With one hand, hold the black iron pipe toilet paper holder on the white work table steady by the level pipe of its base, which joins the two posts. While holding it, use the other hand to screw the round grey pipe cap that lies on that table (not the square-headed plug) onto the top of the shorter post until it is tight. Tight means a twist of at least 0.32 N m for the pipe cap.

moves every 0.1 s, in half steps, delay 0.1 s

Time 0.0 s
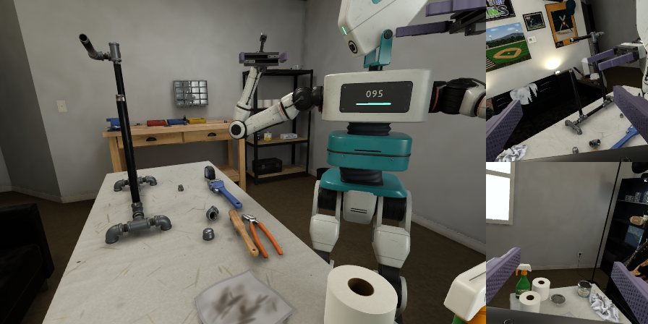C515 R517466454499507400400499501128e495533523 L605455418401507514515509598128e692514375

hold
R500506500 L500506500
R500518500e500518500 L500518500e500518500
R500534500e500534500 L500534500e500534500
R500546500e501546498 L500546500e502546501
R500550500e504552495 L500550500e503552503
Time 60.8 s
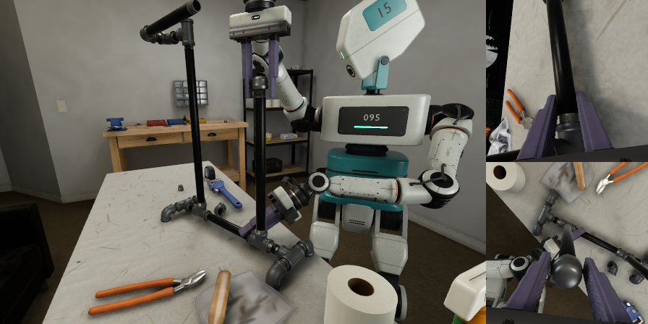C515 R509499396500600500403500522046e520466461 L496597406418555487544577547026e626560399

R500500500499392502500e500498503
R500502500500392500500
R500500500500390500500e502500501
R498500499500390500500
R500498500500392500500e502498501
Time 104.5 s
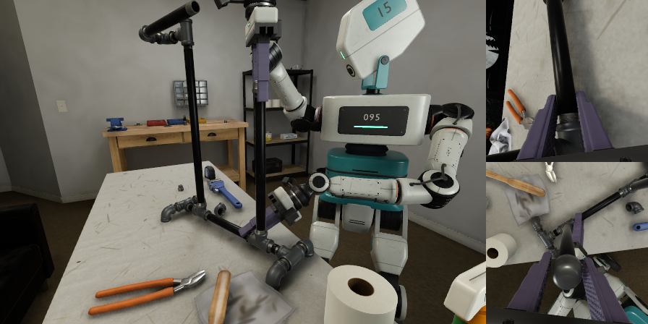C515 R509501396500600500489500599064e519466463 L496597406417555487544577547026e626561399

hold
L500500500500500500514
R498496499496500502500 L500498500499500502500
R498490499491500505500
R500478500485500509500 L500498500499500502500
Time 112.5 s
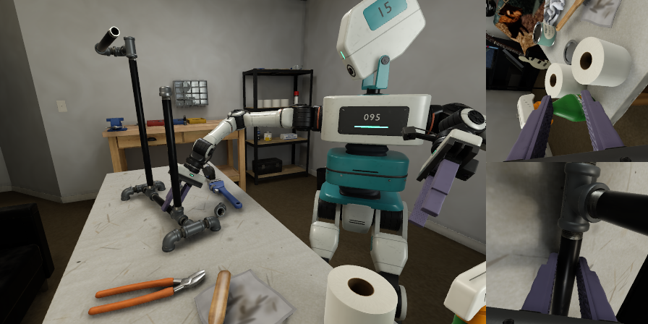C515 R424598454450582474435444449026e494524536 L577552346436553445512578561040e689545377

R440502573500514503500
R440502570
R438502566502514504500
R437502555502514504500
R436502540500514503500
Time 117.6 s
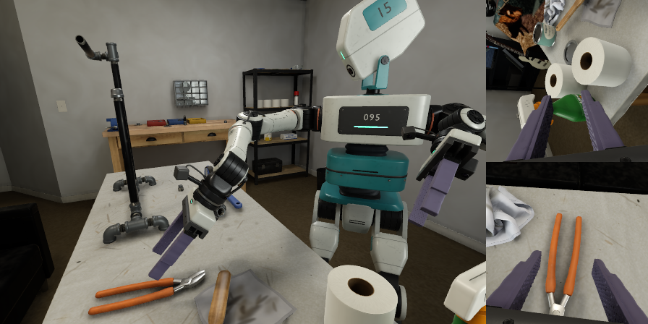C515 R448586363435575484475499597072e503521447 L577552347436553444512578561040e689546377

hold
R497508500
R493516499
R488526498
R487534497
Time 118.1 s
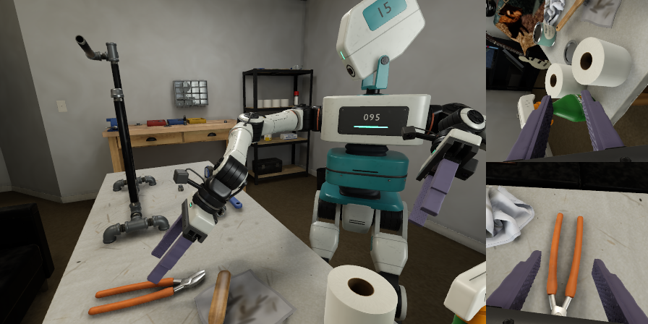C515 R446589362435574484475500597072e504523446 L577552347436553444512578561040e689546377

R485540496
R484542497
R488536498
R491528498
R497524497
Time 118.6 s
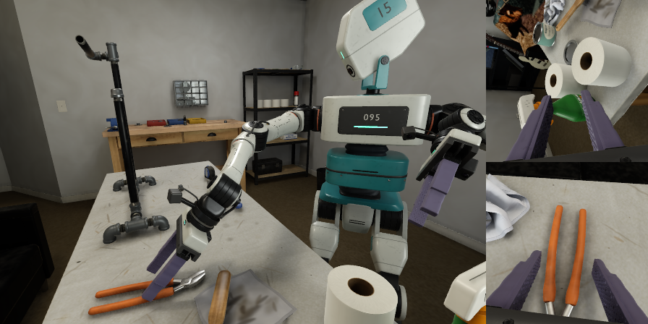C515 R443598362435574484475500597072e507529443 L577552347436553444512578561040e689546377

R497518500500500500460
R497512500500500500460
R498508499500500500460
R498504499500500500460
R499504502500500500490
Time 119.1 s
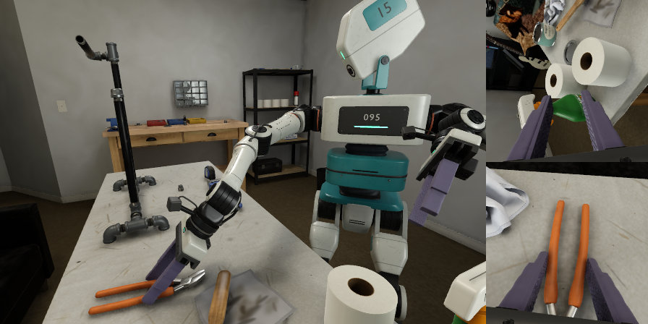C515 R442602361435574483475500597053e510532441 L577552347436553444512578561040e689546377

R499504502500500500490
R499504502500500500490
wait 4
R499500502
R499494502
R499480502
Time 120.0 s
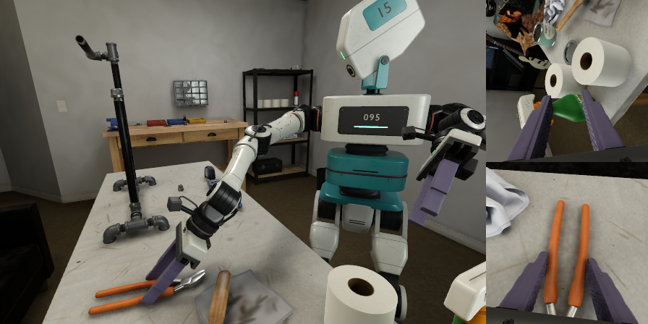C515 R442602362435574483475500597053e509532442 L577552346436553445512578561040e689546377

R500462500
R503444500500498500500
R506436505500494500500
R519438515500486500500
R532446527500478500500
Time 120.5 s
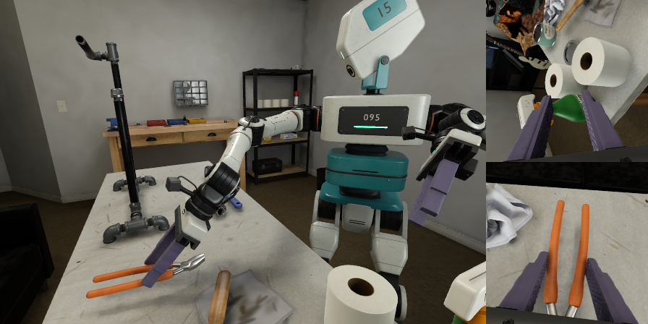C515 R444588363436574480469500595053e501523449 L577552346436553445512578561040e689546377

R545462540500468500500
R556474546500460500500
R565482553500456500500
R574482561500450500500e460482612
R580484566500446500500
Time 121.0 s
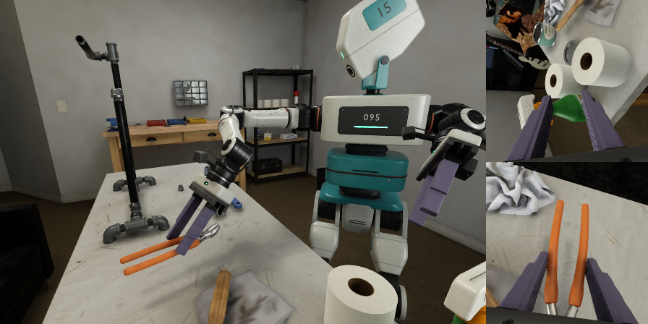C515 R458581374446574460440500580053e488517472 L577552346436553445512578561040e689546377

R585486567501444498500
R583492566503444500500
R583498566500444500500
R586506568500444500500
R585512570500444500500
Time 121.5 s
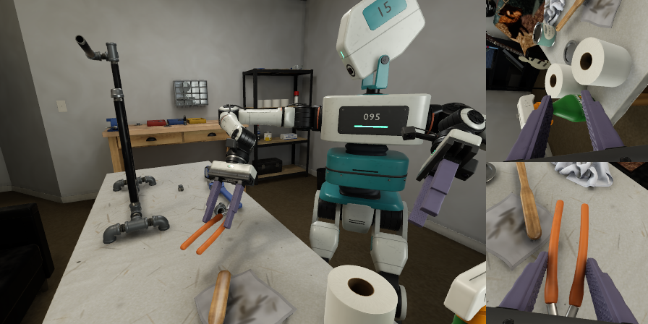C515 R481579393474574438408500539053e484517504 L577552346436553445512578561040e689546377

R585516570500446500500
R585516573500446500500
R579520567500448500500
R567526557500454500500
R551538545500466500500e516510531
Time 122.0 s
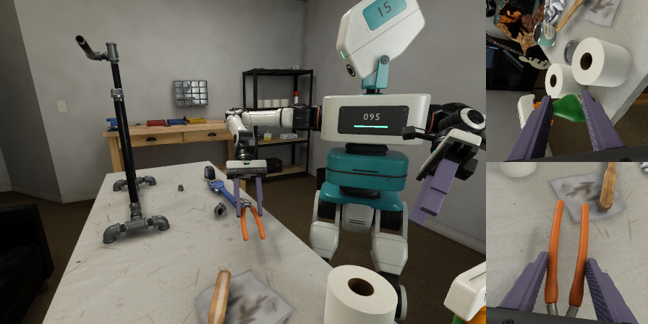C515 R505585413509574434401499486053e491522531 L577552346436553445512578561040e689546377

R534548531500478500500e510508513
R519552518501488498500e501504498
R506552505e496500486
R502546501
R500534500
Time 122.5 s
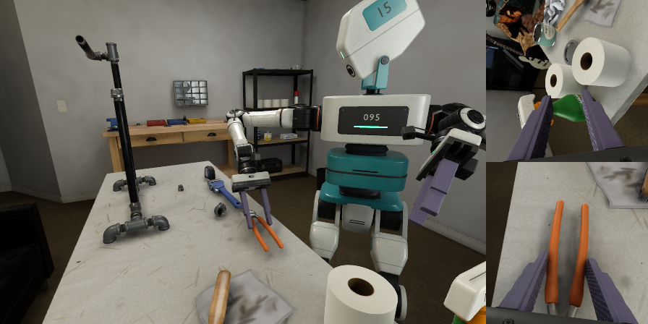C515 R510599417517574435403500475053e491523531 L577552346436553445512578561040e689546377

R502520501
R499510502
R499504502
hold
R499502502500500500500
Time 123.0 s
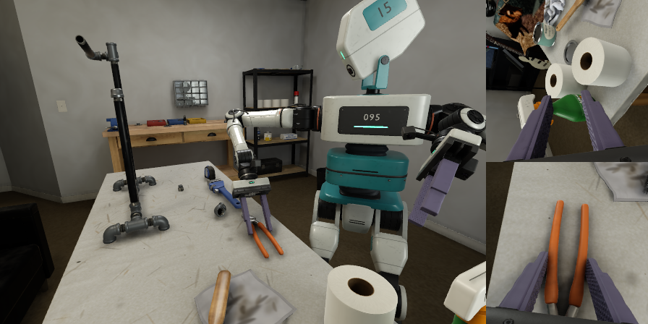C515 R510602417517574435403500475053e490523530 L577552347436553445512578561040e689546377

hold
hold
R500502500500500500516
R500500500
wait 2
R500492500
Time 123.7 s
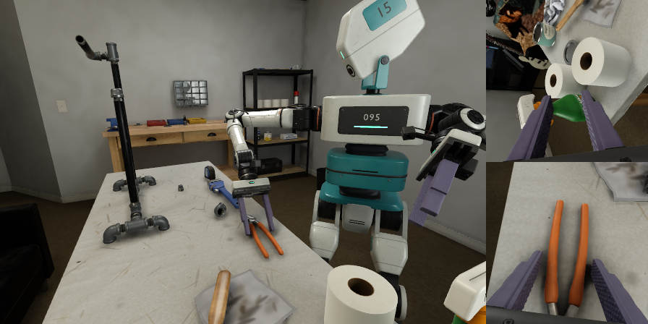C515 R510602417517574435403500475069e491523530 L577552347436553445512578561040e689546377

R500482503
R499468507
R498456509
R495444509500500500497
R492436504500500500494
